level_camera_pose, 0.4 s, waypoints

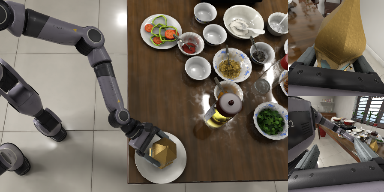R -416 688 21, 48 7 88, 86 -24 -45, 94. L 127 980 171, 76 43 -49, -54 0 -84, 85. Camera 1825, 6 93 37, 100 -6 0
R396672255548507588586476455094 L532745293576543451446500416085

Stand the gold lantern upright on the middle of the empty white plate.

L531750292577542451447500415075
